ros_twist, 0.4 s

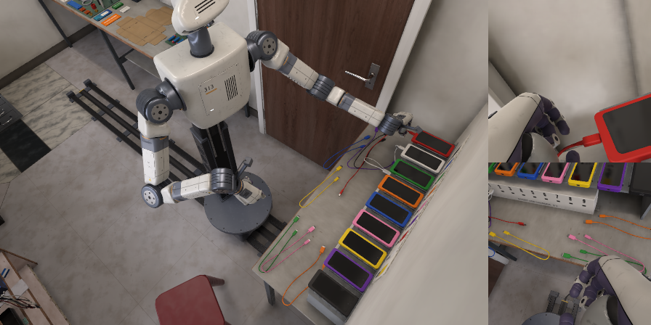R 365 -64 1060, -51 44 -74, 86 21 -47, 11, tips 17 29 107, 17 66 108, 6 43 74, -10 40 66, -22 39 60. L 521 681 930, 19 31 -93, 34 -91 -23, 11, tips 17 -28 107, 17 -66 108, 6 -43 74, -10 -41 66, -21 -39 59. Base. Camera 863 -348 2104, -49 25 -84, 59 80 -10

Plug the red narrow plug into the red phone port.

right_twist: {linear: {x: 0.000, y: 0.000, z: 0.000}, angular: {x: 0.00, y: 0.00, z: 0.00}}
right_gripper: {position: 0.011}
right_thumb: {thumb_x: 0.000, thumb_y: 0.000, thumb_z: 0.000}
right_index: {index_x: 0.000, index_y: 0.000, index_z: 0.000}
right_middle: {middle_x: 0.000, middle_y: 0.000, middle_z: 0.000}
right_ring: {ring_x: 0.000, ring_y: 0.000, ring_z: 0.000}
right_little: {little_x: 0.000, little_y: 0.000, little_z: 0.000}
left_twist: {linear: {x: 0.010, y: 0.009, z: -0.018}, angular: {x: -0.18, y: -0.24, z: -0.24}}
left_gripper: {position: 0.012}
left_thumb: {thumb_x: 0.000, thumb_y: 0.000, thumb_z: 0.000}
left_index: {index_x: 0.000, index_y: 0.000, index_z: 0.000}
left_middle: {middle_x: 0.000, middle_y: 0.000, middle_z: 0.000}
left_ring: {ring_x: 0.000, ring_y: 0.000, ring_z: 0.000}
left_little: {little_x: 0.000, little_y: 0.000, little_z: 0.000}
cmd_vel: {linear: {x: 0.000, y: 0.000}, angular: {z: 0.000}}
